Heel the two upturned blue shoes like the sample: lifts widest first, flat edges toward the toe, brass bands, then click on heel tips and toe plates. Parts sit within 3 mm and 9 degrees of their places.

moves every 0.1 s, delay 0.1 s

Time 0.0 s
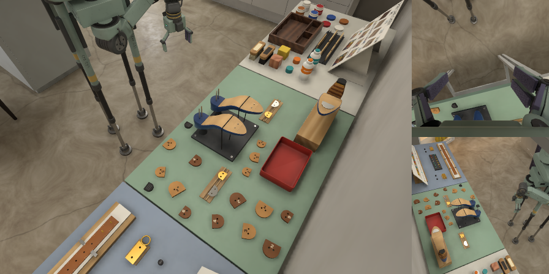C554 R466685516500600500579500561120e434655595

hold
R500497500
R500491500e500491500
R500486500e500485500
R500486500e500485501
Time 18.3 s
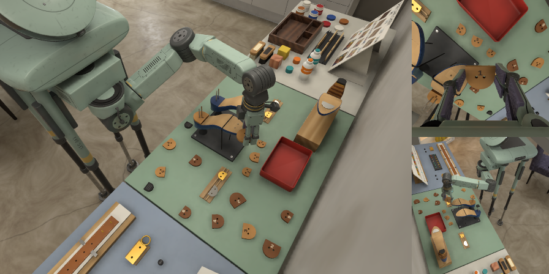C554 R538680388501600500511499401059e484640454

R479496561500521502500
R480500560500520502500e464511537
R480503561501520501500e457505535
R479505562501520500500e452502532
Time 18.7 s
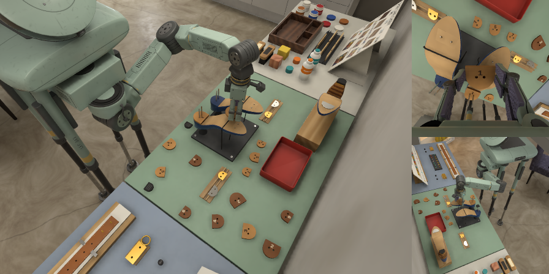C554 R529678414500600499481499402059e469644471

R478507561500520501500e451502528
R479509558500520501500e455507524
R482509553500518501500e457502518
R486507541500514500500e466501512
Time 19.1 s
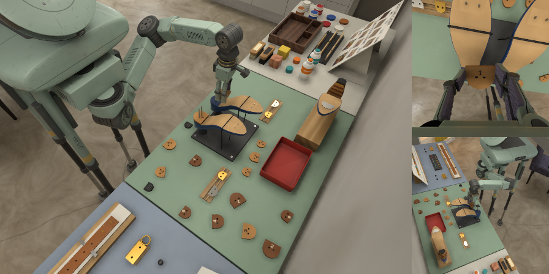C554 R520682438500600499453500412059e448646483

R490505528501509500500
R495503514501505500500
hold
R500500500
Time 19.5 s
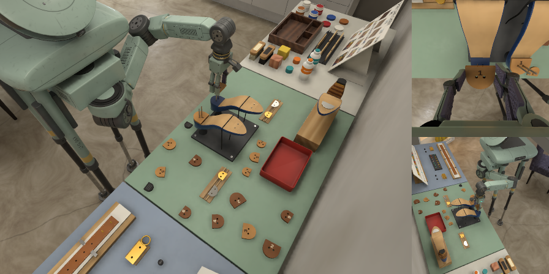C554 R516683449500600500443500418059e438647487

hold
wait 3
R500502500
R500505500
R500508500
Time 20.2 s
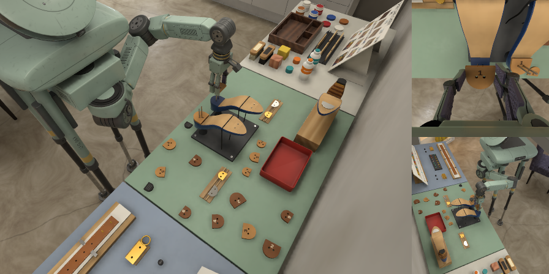C554 R516684449500600500443500418059e438648487

R500512500
R500519500
R501526500
R500530500
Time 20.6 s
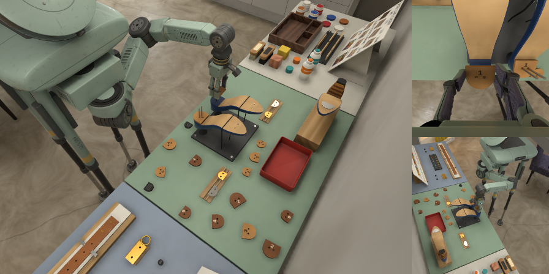C554 R516690449500600500443500418059e438650488

R500530500
R500522500
R500513500
R500505500
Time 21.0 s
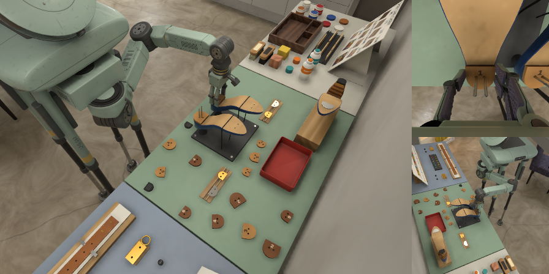C554 R516701449500600500443500418059e437656490

hold
hold
R501501500500500500510
R501501500500500500509
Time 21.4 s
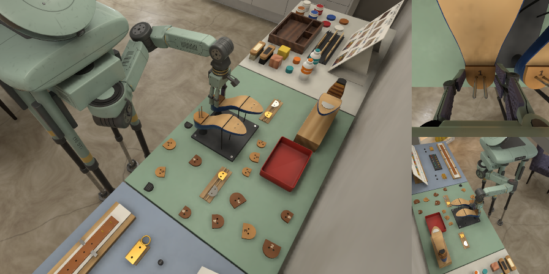C554 R516702449500600500443500418059e437657490

hold
hold
R500497500
R500491500
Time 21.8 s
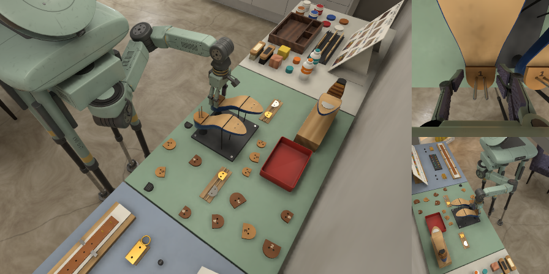C554 R516702449500600499443500418068e437657490

R500482499
R500472497500499500500
R503466489500496500500
R507466477500493500500
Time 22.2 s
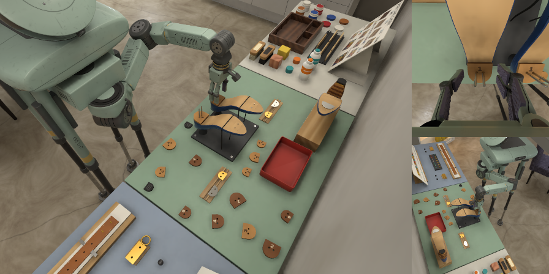C554 R516693448500600499444500417068e437653489

R511470463500488500495
R514477450501484501500
R517483442500482500500e542484475
R518487437500481500500e547492473
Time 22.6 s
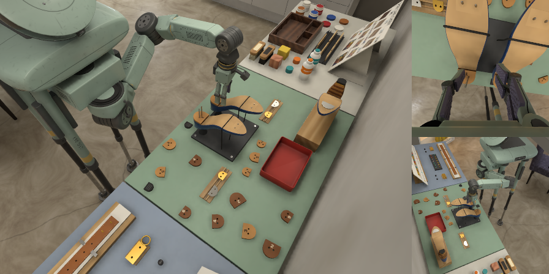C554 R522681430500600500461500408063e447642482

R517491438500481500500e548498471
R517494438500481500500e547498467
R518498436500480499500e545499463
R519501437500480499500e542500460
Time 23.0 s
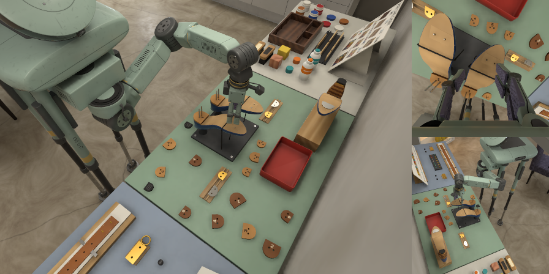C554 R530678404499600500489500401063e468640469

R518505436499480499500e538499457
R518509436499480499500
R518514439500481499500
R518518440500481499500
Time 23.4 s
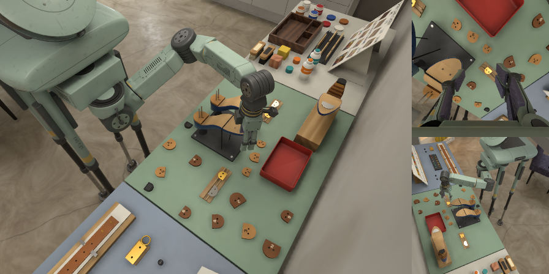C554 R538680377500600500518501402063e485639451

R518523440499480499500
R517526441499480499500
R517529443499481499500
R517532444499480499500
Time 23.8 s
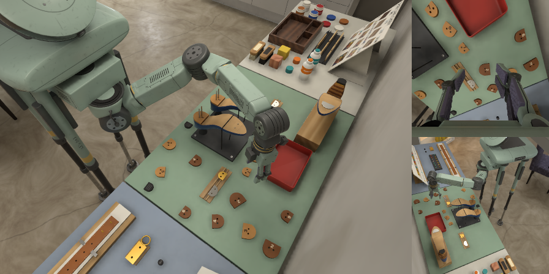C554 R545690351499600501545501411063e497639430

R516535446499480499500
R516536448500481499500
R516536448500481499500
R516536446499481499500
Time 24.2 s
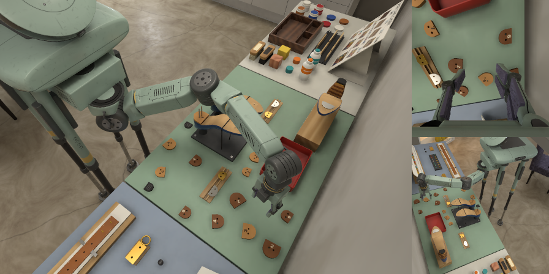C554 R553704328499600501569501428063e504647407

R516532449499482498500
R515527453500483498500
R512520462500486499500
R509512475500491499500
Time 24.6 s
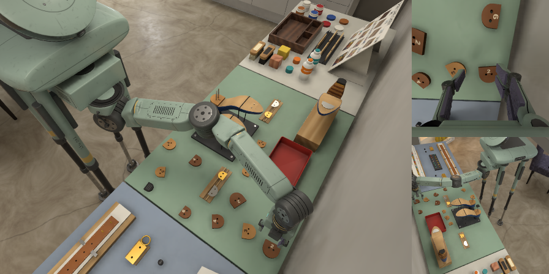C554 R559716307499600501585501448063e503657380

R506506487
R504502495499499498500
hold
hold
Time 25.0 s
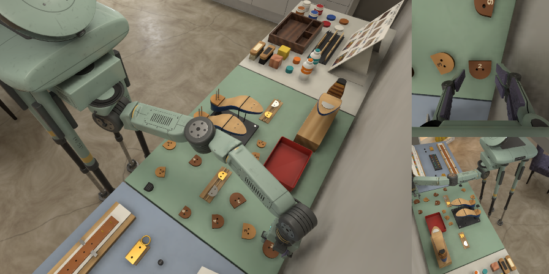C554 R561719302500600500588500453063e500661369

R500500501500500500500
hold
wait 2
R500505500
R500510500
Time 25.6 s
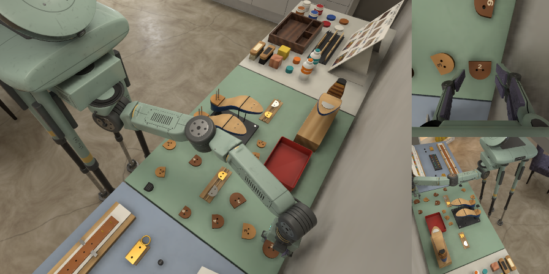C554 R561719302500600500588500453063e501661369

R500515501
R500518501
R500515501
R499510500500500500484
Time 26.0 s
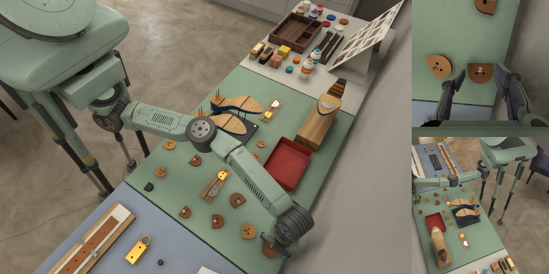C554 R561724302500600500588500453063e501664371

R499506500
R500503500
hold
hold
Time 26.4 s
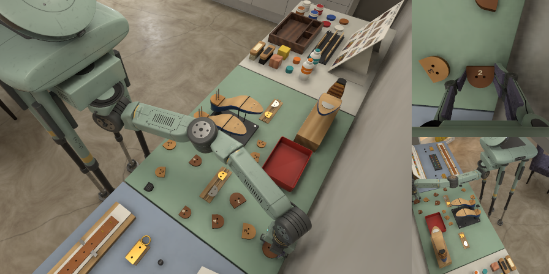C554 R560727302500600500588500453056e502665371

hold
hold
R499495503500501500500
R497488509500503500500
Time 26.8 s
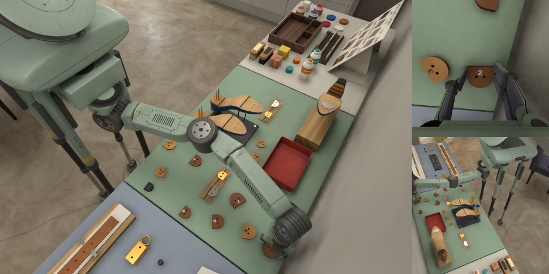C554 R560727302500600500588500453055e502665371

R495476519500508500500
R493466528500512500500
R490460538500515501500
R487458544500517501500
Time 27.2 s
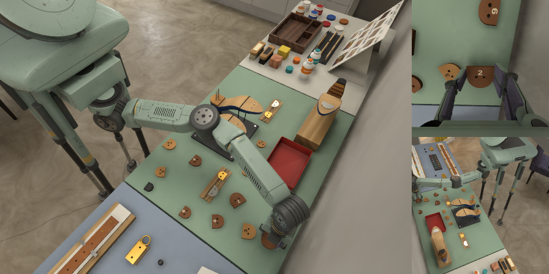C554 R558718309501600500583499444055e504658382

R487459548500519501500
R486460550500519501500
R485464551501519502500
R485466553501519502500
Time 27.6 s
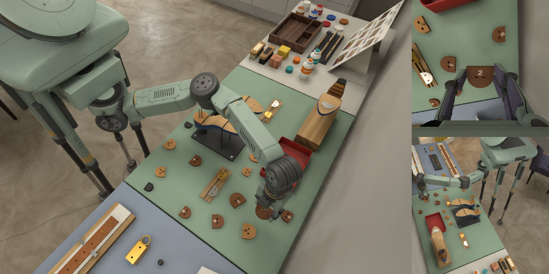C554 R552701329502600499565498424055e503646406

R485469555501519501500e487487552
R484472558500519501500
R483477559500519501500
R483481560501519502500
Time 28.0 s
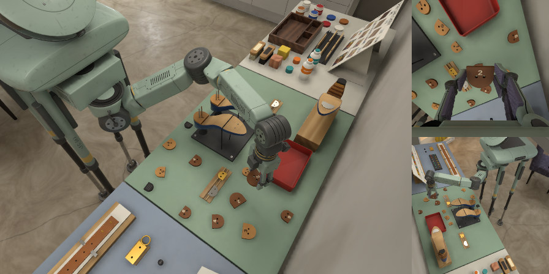C554 R545688352502600499542499409055e497639428

R484484560501519501500
R483487560500519501500
R483490563500519501500
R483493563501519501500
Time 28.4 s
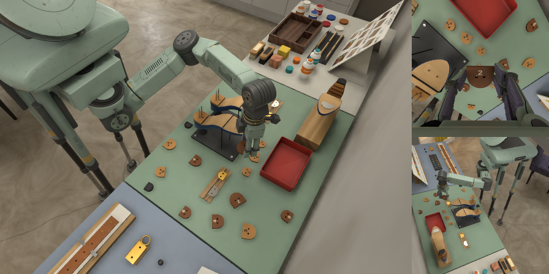C554 R538681377501600499515499401055e486638450

R483496563501519501500
R482498563501519501500
R482501563500519501500
R483503562500519501500e459509534
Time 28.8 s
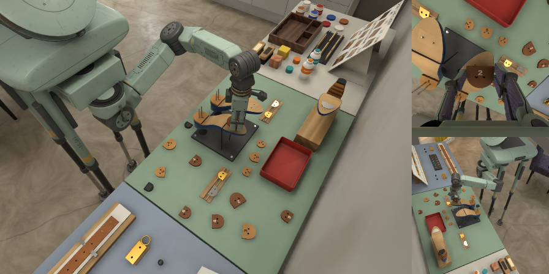C554 R530679403501600500488500401055e471642468

R483504562500519501500e456506530
R483505562501519501500e453500525
R484506558500517501500e456501520
R485506554500516501500e457497515
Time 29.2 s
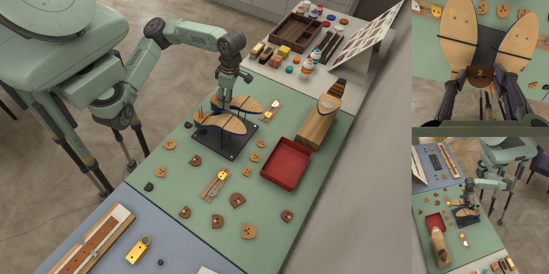C554 R522681429501600500461500408055e452646482

R488506543500513500500e467499511
R492504529501509500500
R496503514
R499501504
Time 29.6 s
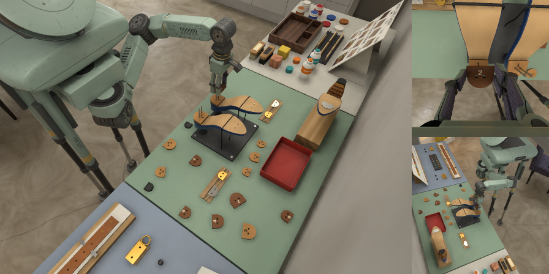C554 R516683448500600499444500417055e438646487

hold
hold
R501502500
R501504500
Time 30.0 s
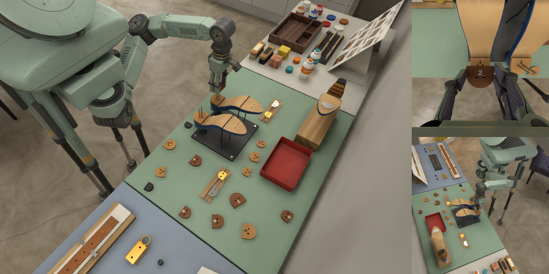C554 R516683449500600500443500418055e437646487

R501507499
R500510499
R500517500
R500523500
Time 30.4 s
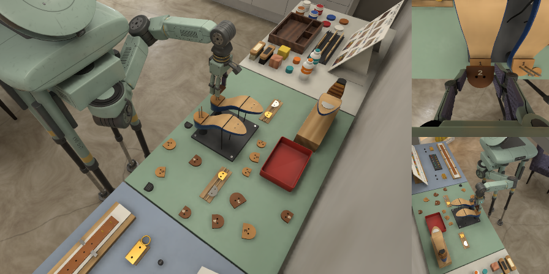C554 R516687449500600500443500418055e438648487

R501527500
R500526499
R500520499
R501512500
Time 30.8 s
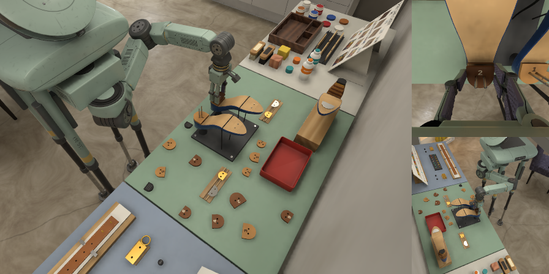C554 R516698449500600500443500418055e437653489

R501505500
hold
hold
R500501499499501500510
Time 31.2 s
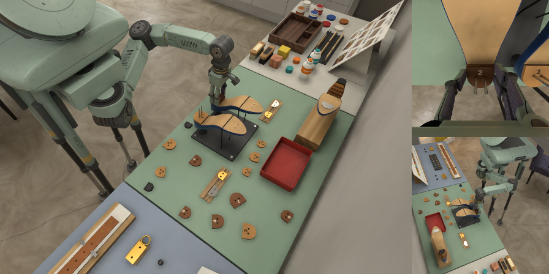C554 R516700449500600500443500418055e437654489

R500501499500501500509
R500501499500500500500
hold
hold
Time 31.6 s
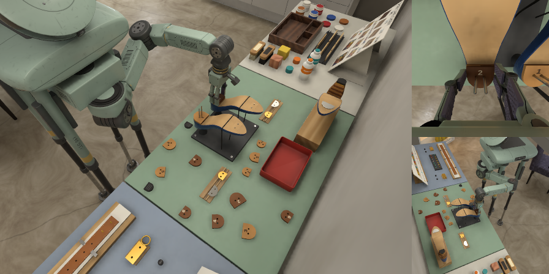C554 R516700449500600500443500418056e437654489

R500500500
hold
hold
R500497500
R500492500
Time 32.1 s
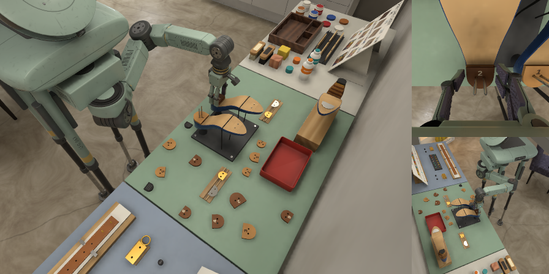C554 R516700448500600500443500418065e437655489

R501483499
R501475496
R502471487500501500500
R503472475500502500500
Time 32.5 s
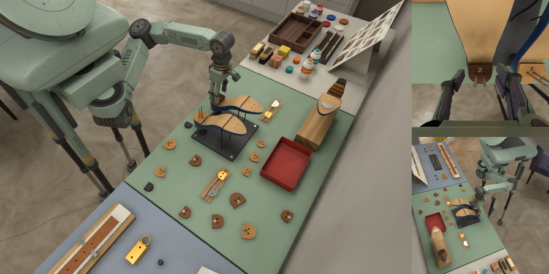C554 R516693448500600500443500418065e437651488

R506477462500504500504
R508483450500505501500
R509488443500505501500
R509491441500505500500
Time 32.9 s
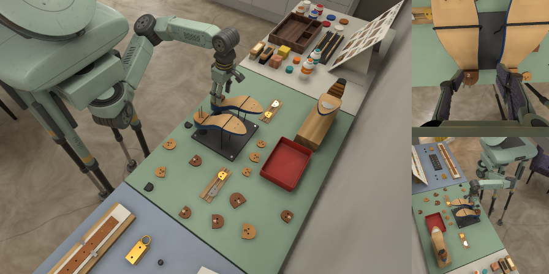C554 R519683433500600500439500421069e447644483

R509492440500505499500e539492475
R509494439499506499500e544501472
R509497439499506500500e544502469
R509501440499505500500e540498466
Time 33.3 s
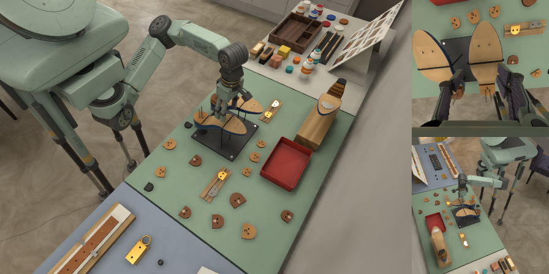C554 R523680407500600500433500426069e465640472

R509505439500505500500
R509511440500505500500
R509518442499506499500
R508524447499506499500
